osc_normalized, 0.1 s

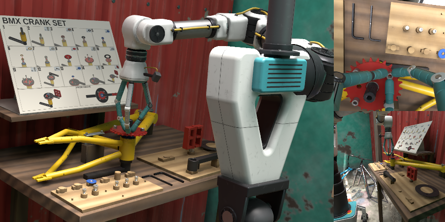R 515 -15 146, 0 0 -100, 25 97 0, 8, tips 0 -10 199, 9 6 199, -10 6 199. Base. Camera -675 800 531, 76 -61 -22, -60 -79 11

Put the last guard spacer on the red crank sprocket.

[0.000, 0.000, 0.000, 0.000, 0.000, 0.000, 1.00, 0.000, 0.000, 0.000, 0.000, 0.000, 0.000, 0.000, 0.000, 0.000, 0.000, 0.000, 0.000]
